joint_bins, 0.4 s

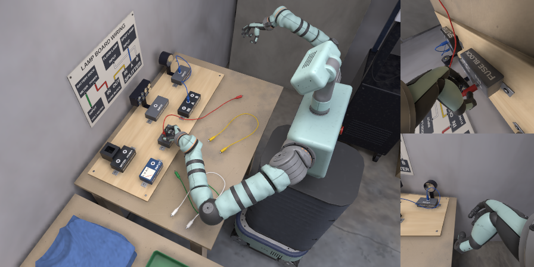R joints 9 75 26 115 103 -86 83, 470 -401 1082, 23 52 -82, 91 -41 0, 24, tips 13 14 90, 13 65 92, 5 36 62. L joints 50 60 -48 109 28 -41 -10, 615 194 950, 89 24 -39, -24 97 6, 1, tips 15 -28 90, 16 -46 92, 5 -38 53. Torso joints 230. Base. Camera 93 855 2120, 26 -51 -82, -89 -45 0

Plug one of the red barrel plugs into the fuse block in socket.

129 129 127 128 128 128 129 76 128 128 128 128 128 128 128 128 128 122 128 129 126 122 134 127 0 128 128 128 128 128 128 128 128 128 128 128 128 128
